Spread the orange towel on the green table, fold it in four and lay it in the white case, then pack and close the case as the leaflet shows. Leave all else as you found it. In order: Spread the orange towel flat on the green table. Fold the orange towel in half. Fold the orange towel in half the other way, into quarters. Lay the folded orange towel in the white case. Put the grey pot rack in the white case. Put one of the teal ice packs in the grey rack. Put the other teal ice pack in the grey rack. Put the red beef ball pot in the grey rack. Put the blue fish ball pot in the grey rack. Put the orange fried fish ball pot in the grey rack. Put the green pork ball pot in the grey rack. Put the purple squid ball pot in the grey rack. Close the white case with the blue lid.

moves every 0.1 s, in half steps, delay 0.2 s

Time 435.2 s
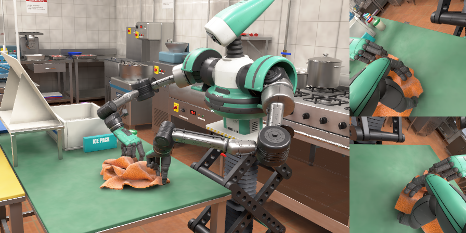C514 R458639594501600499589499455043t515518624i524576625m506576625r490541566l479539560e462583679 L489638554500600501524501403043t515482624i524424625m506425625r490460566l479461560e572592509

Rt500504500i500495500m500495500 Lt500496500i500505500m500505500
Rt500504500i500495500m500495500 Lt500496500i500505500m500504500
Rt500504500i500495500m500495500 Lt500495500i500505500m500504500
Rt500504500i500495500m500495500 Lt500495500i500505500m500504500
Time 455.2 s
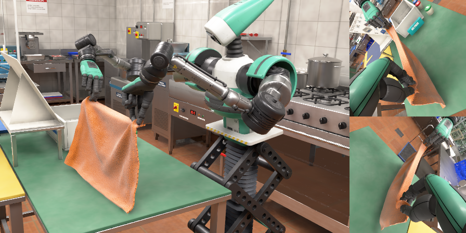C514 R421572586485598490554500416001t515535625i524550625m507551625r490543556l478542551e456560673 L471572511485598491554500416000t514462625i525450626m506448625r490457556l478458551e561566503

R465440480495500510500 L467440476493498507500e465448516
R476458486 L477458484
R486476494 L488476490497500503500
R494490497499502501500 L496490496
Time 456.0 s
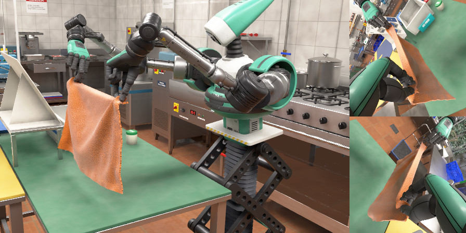C514 R412556579479597486554500416001t515535625i524550625m507551625r490543556l478542551e456548658 L461555504479597486554500416000t514462625i525450626m506448625r490457556l478458551e549552508

hold
hold
hold
hold
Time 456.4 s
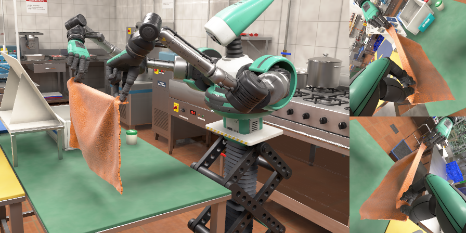C514 R412556579479597486554500416001t515535625i524550625m507551625r490543556l478542551e456548658 L461556504479597486554500416000t514462625i525450626m506448625r490457556l478458551e549552508

hold
hold
hold
hold
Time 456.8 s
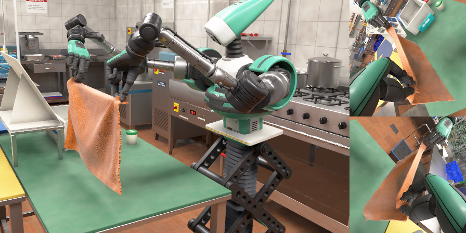C514 R412556579479597486554500416001t515535625i524550625m507551625r490543556l478542551e456548658 L461556504479597486554500416000t514462625i525450626m506448625r490457556l478458551e549552508

hold
hold
hold
hold
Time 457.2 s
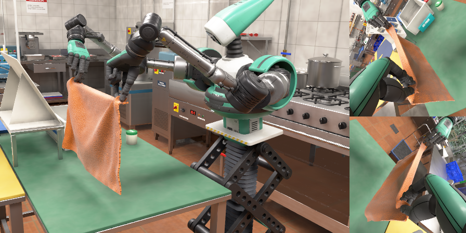C514 R412556579479597486554500416001t515535625i524550625m507551625r490543556l478542551e456548658 L461556504479597486554500416000t514462625i525450626m506448625r490457556l478458551e549552508

hold
hold
hold
hold
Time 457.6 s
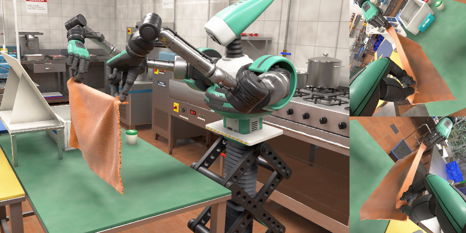C514 R412556579479597486554500416001t515535625i524550625m507551625r490543556l478542551e456548658 L461556504479597486554500416000t514462625i525450626m506448625r490457556l478458551e549552508

hold
R501510501 L500510500
R501526501 L503526500
R504552504e496526528 L506552503
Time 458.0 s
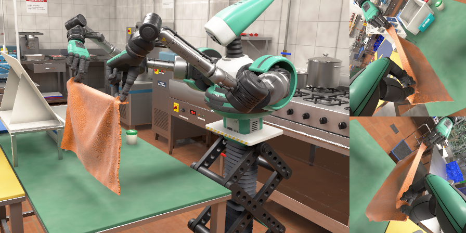C514 R412556579479597486554500416001t515535625i524550625m507551625r490543556l478542551e456548658 L461556504479597486554500416000t514462625i525450626m506448625r490457556l478458551e549552508

R512570510501500499500 L514570509
R533578524504500496500 L535578523503500497500
R555572536505500493500 L557570535506500495500
R570564547506500492500 L572564545507500490500e574544477
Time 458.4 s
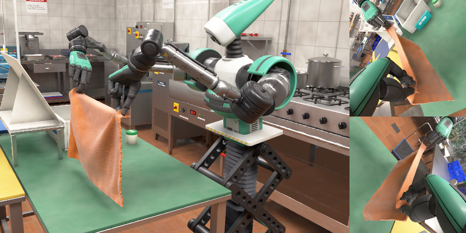C514 R413568581479597487554500416001t515535625i524550625m507551625r490543556l478542551e455553663 L463568506479597486554500416000t514462625i525450626m506448625r490457556l478458551e553559505

R577560551506500489500 L579560550506500489500
R577564551508498488500 L577564548508500488500
R572570548508498488500 L573570547509500489500
R569574545508500488500e524516567 L569572545510500488500
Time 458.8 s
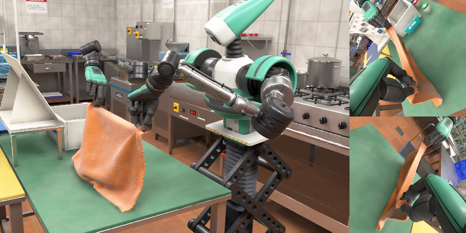C514 R428582590485598491554500416001t515535625i524550625m507551625r490543556l478542551e457563679 L478581515485598490555500416000t514462625i525450626m506448625r490457556l478458551e568569501

R569574545508500488500 L569574545509500486500
R569574548508500488500 L569574545508500488500
R568576546506500489500 L569576545507502490500
R568578544506500492500 L568578544505502493500
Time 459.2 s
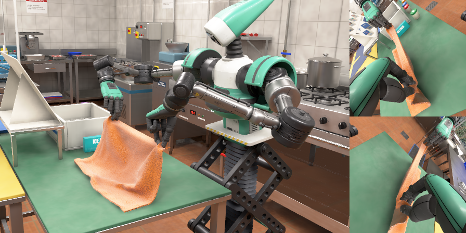C514 R442597599493600496554500416001t515535625i524550625m507551625r490543556l478542551e462567693 L492597524493600496555500416000t514462625i525450626m506448625r490457556l478458551e583575500

R566578542505500493500 L568578544505500493500
R565578543503500494500 L566576542
R564574542502500496500 L565574541504500496500
R564570542 L564570539
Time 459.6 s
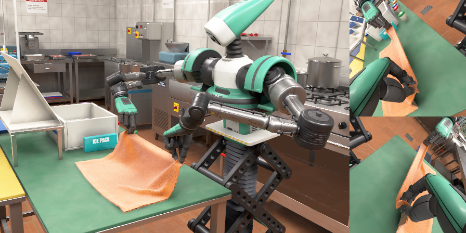C514 R456614609498600499554500416001t515535625i524550625m507551625r490543556l478542551e469569705 L506613534498600499555500416000t514461625i525450626m506448625r490457556l478458551e597576501

R561566539501500499500 L561566539
R555562536 L555562536
R546556531 L548558532
R532546522 L533544521
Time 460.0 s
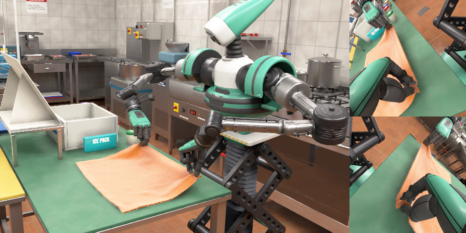C514 R469629617500600500554500416001t515535625i524550625m507551625r490543556l478542551e476567714 L519628542500600500554500416000t514461625i525450626m506448625r490457556l478458551e610572502

R517532512 L519530512
R507516505 L506516503
L501506501
hold
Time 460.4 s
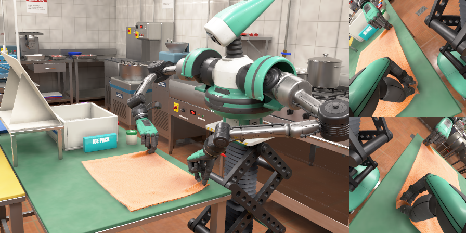C514 R475638621500600500554500416001t515535625i524550625m507551625r490543556l478542551e479565717 L525637546500600500554500416000t514461625i525450626m506448625r490457556l478458551e614570504

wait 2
Rt504531486i496487494m498488493r500500501 Lt504468485i495513494m499513492r500500501
Rt501512495i499504499m499504498r500498503l501499503 Lt502489495i499497500m500498498r500501502l500500502
Rt500489499i500522501m500519500r500499505l501498507 Lt501516500i502477501m501484499r500501505l501503505
Rt499479500i499525501m500524501r500498505l500499505 Lt502526500i501476500m502478500r500502505l501502504
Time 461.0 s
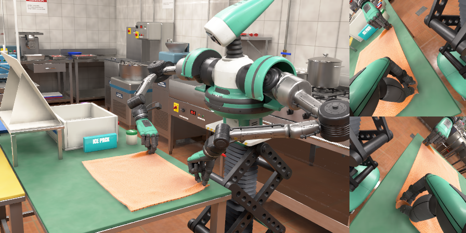C514 R475638621500600500554500416001t515535625i525550625m507551625r490543556l478542551e479566717 L525637546500600500554500416000t514461625i524450626m505448625r490457556l478458551e614570504

Rt499474501i498522500m500523501l500499503 Lt501528500i499479499m502478501l500501503
Rt500486500i498512499r500500502l500500502 Lt500515500i499488499m501486501r500500502l500500502
Rt500496500i499505499m500505500r500500502 Lt500504499r500500502
Rr500500502l500500502 Lt500499500m500498500r500500502l500500502
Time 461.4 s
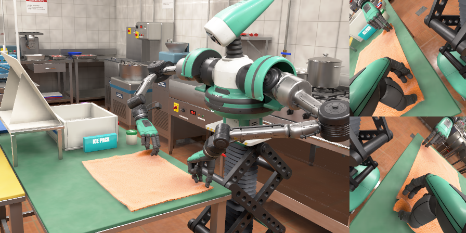C514 R475638621500600500554500416042t515518624i525574626m507575625r490541562l478540557e479566717 L525637546500600500554500416041t515482625i524426626m505427625r490459561l479460556e614570504

Rr500500502 Lr500500502
Rt500501500r500500502 Lr500500502l500500502
R499500501 L501500499
R497500506 L503500494l501500501
R497500508 L506500492r500501501
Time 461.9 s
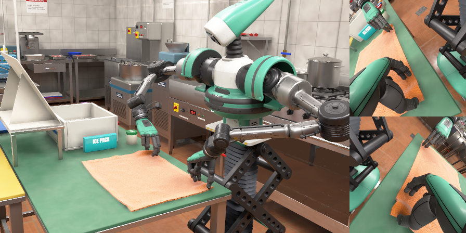C514 R475638621500600500554500416051t515514624i524579625m506580625r490541565l478540559e479566717 L525637546500600500554500416050t515486624i524420626m506420625r490459564l478460558e614570504

R495500510 L507500490l501501501
R494498508 L507498490
R493494510 L506494489
R494488508 L505488493
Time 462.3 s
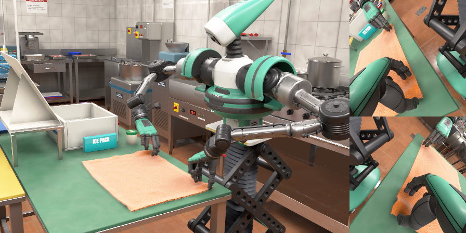C514 R474638622500600500554500416050t515514624i524579625m506580625r490541565l478540559e480565718 L526637544500600500554500416050t515486624i524420626m506420625r490460566l479461559e615569504

R498482504 L502482496
R492470494 L492470494
R476458486 L475456485
R453458473500502500500 L453460470500498500500e469524493
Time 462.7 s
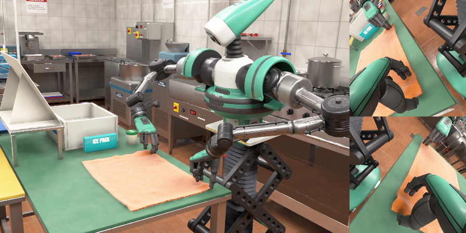C514 R473636624500600500554500416050t515514624i524579625m506580625r490541565l478540559e480563719 L527635543500600500554500416050t515486624i524420626m506420625r490460566l479461560e616566504

R431476458500504500500 L428476455e448548491
R413490447500506500500 L414492446499498499500e430560492
R409496446e456538437 L410496444499498499500e418556494
R409496446500504500500e457530433 L410496444500498500500e417546498
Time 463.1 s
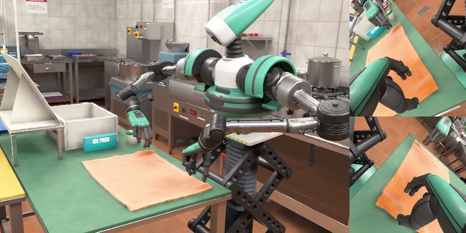C514 R464628619500600500553500415050t515514624i524579625m507580625r490541565l478540559e477566715 L518627537499600500555501417050t515486624i524420626m506420625r490460566l479461560e610571503

R410496447500506500500 L410496444499498501500e414536501
R410496447 L410496444499496501500
R410496447500504503500 L410496444
R410496447500506503500 L410496444
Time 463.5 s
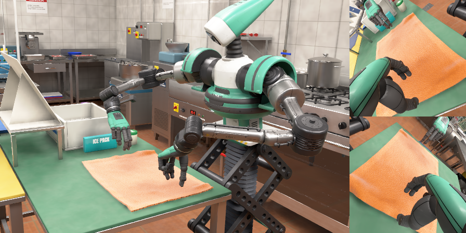C514 R445627607501600500550500413050t515514624i524579625m507580625r490541565l478540559e467573700 L499627525500600501556500417050t515486624i524420626m506420625r490460566l479461560e593582502

R410496447500506503500 L412496443499498501500
R414496449 L417496446497496500500
R424496456500504503500 L425498452
R442496467 L442498464499498501500
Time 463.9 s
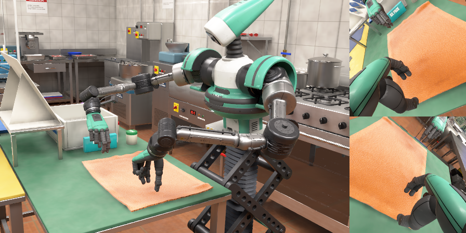C514 R426627596501600500547500412050t515514624i524579625m507580625r490541565l478540559e461577682 L480626514500600501558501418050t515486624i524420626m506420625r490460566l479461560e572585505

R461496479499504501500 L463498475
R479498489 L482498487
hold
hold
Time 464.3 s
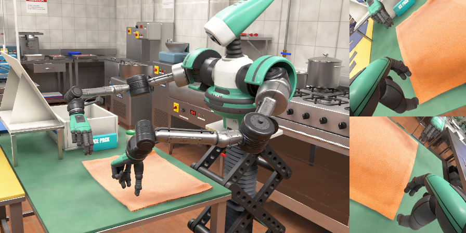C514 R414626588501600500545500411050t515514624i524579625m507580625r490541565l478540559e458577667 L467625506501600501559501419050t515486624i524420626m506420625r490460566l479461560e557582509

hold
R500500500
R501504501e498494504 L501502499
R506510503 L504510502
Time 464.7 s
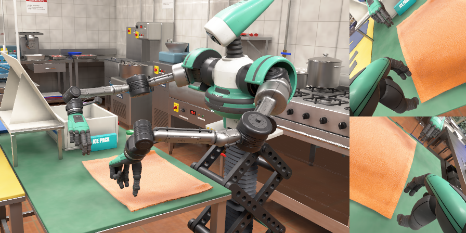C514 R413626588500600500545500410050t515514624i524579625m507580625r490541565l478540559e458576666 L466625505500600500559500419050t515486624i524420626m506420625r490460566l479461560e556582509

R511520509 L510522502
R518536513500502500500 L517538503
R518544516 L517544503e517512498
R512544510 L513544502
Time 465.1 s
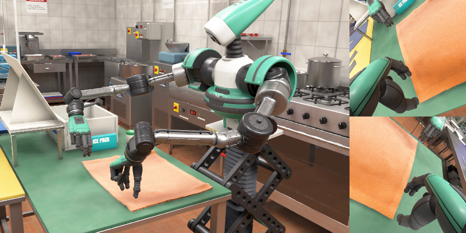C514 R414628589500600500545500411050t515514624i524579625m507580625r490541565l478540559e458577667 L467628505500600500559500419050t515486624i524420626m506420625r490460566l479461560e557583509

R505538506 L506536500
R503530503 L503530500
R500516500 L500518500
hold
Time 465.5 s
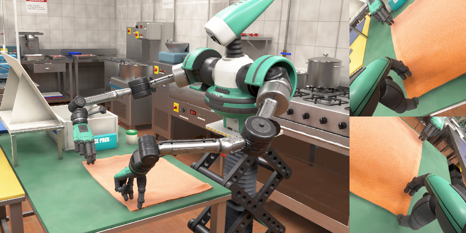C514 R416637591500600500544500410050t515514624i524579625m507580625r490541565l478540559e460580670 L470637506500600500559500419050t515486624i524420626m506420625r490460566l479461560e560585510

R500508500
L500510500499502499500
hold
Ri500501501 Lm500499501
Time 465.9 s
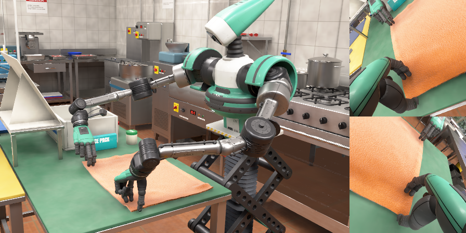C514 R416639591500600499544499410050t515514624i524579625m506579625r490541565l478540559e460581670 L469638506499600501559501419050t515486624i524421626m506421625r490460566l479461560e559586510

R500506500t500505500i500496500m500496500 L500508500t500495500i500505500m500504501
R502506496i500495500 L497506503
R503506494t500505500i500495500m500496500 L497506506t500495500i500505500m500505500
R503504494t500504500i500496500m500496500 L497506506t500496500i500506500m500505500
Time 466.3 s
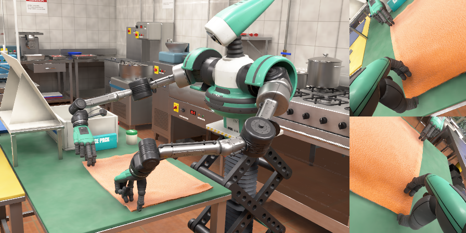C514 R416639591500600499544499410046t515516624i524577625m506578625r490541565l478540559e460581670 L469638506499600501558502419046t515483624i524422626m506423625r490460566l479461560e559586510

R503504494t500504500i500496500m500496500 L496506504t500496500i500505500m500505500
R502506493i500495500m500496501 L496506504t500496500i500505500
R502504493t500504500m500496501 L498506504t500496500i500505500m500504500
R503504494t500504500i500496500m500496500 L498506504t500496500i500505500m500504501
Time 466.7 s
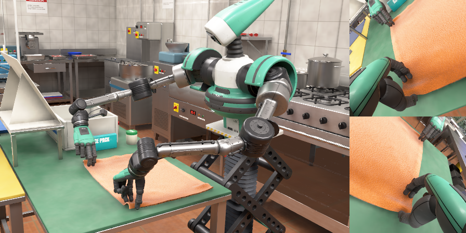C514 R417639589500600499544499410036t515521624i524572625m506572625r490541565l478540559e460581670 L468638507499600501558501419035t515478624i524429625m506429625r490460566l479461560e559586510

R503506494t500504500i500496500m500496500 L496506504t500496500i500505500m500504501
R502506493t500504500i500496500m500496500 L496506504t500496500i500505500m500504501
R502504493t500504500i500496501m500496501 L496506504t500496500i500505500m500505500
R502504493t500504500i500497501m500497501 L496506504t500495500i500505500m500505500
